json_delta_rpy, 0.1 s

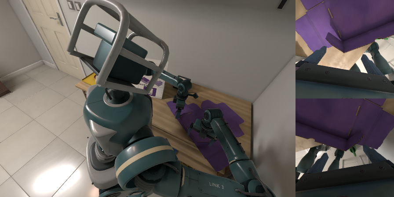R 410 -120 103, 0 0 -100, 56 -83 0, 110. L 407 101 102, 0 0 -100, -57 -82 0, 110. Base. Camera -11 -340 776, 29 65 -71, 92 -38 3

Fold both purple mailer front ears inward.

{"right": {"position": {"x": 1.0, "y": 0.7, "z": -12.8}}, "left": {"position": {"x": 0.3, "y": -0.2, "z": -12.8}}}
